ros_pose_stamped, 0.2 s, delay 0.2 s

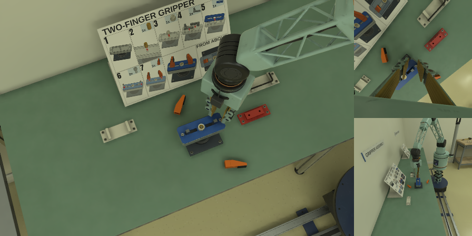R 822 269 103, 1 0 -100, -100 0 -1, 34. Base. Camera 680 740 1244, 20 -31 -93, -85 -52 -1
pose: {position: {x: 0.8221, y: 0.2692, z: 0.1035}, orientation: {x: -0.706, y: 0.708, z: -0.002, w: 0.005}}
gripper: {position: 0.0335}
base: {forward: 0.0000, left: 0.0000, turn_left: 0.000}

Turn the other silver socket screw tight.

pose: {position: {x: 0.8166, y: 0.2861, z: 0.1030}, orientation: {x: -0.705, y: 0.709, z: -0.005, w: 0.007}}
gripper: {position: 0.0323}
base: {forward: 0.0001, left: 0.0000, turn_left: 0.000}
